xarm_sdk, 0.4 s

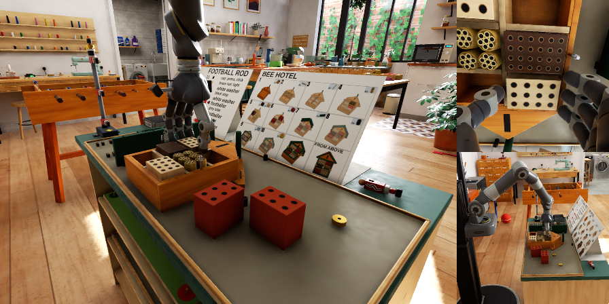R 572 183 101, 0 3 -100, 11 99 3, 86, tips 0 -55 176, 30 53 178, 0 53 178, -30 53 178. Camera 186 -328 309, 67 65 -36, 69 -72 0
arm.set_servo_cartesian([571.8, 183.0, 100.8, 178.4, -0.1, 173.8])
arm.set_gripper_position(478)
arm.move_thumb(0.0, -55.5, 176.0)
arm.move_index(30.3, 53.1, 177.9)
arm.move_middle(0.0, 53.4, 178.1)
arm.move_ring(-30.3, 52.9, 178.1)

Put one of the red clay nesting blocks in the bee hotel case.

arm.set_servo_cartesian([567.0, 158.5, 136.7, 178.4, 0.0, 166.9])
arm.set_gripper_position(400)
arm.move_thumb(0.0, -47.8, 176.0)
arm.move_index(30.3, 45.0, 177.9)
arm.move_middle(0.0, 45.3, 178.1)
arm.move_ring(-30.3, 44.8, 178.1)
